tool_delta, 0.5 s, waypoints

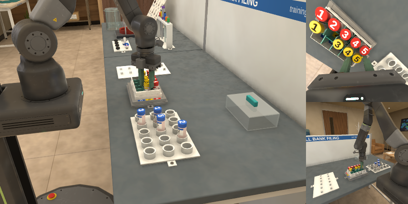R -37 419 983, -1 100 2, 83 2 -56, 35. Base. Camera 502, -1 46 89, 100 3 0

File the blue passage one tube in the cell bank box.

R497503473500500500500 B500500500
